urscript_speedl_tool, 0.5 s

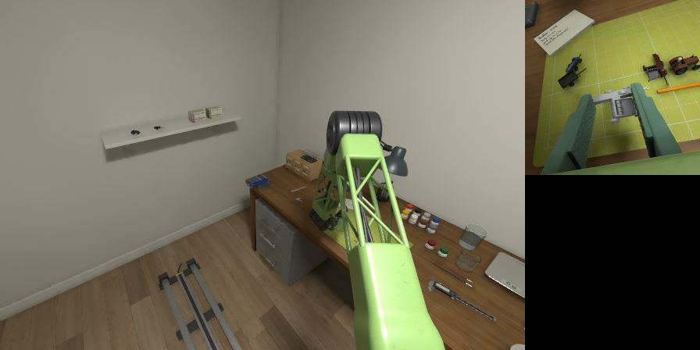R 413 820 847, 64 60 47, 59 0 -81, 43. Base. Camera 906, 0 53 85, 100 0 0

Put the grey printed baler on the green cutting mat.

speedl(in_tool([-0.047, 0.001, 0.099, 0.00, 0.00, 0.00]), a=5)
rq_move(174)
set_base([0.000, 0.000, 0.000])
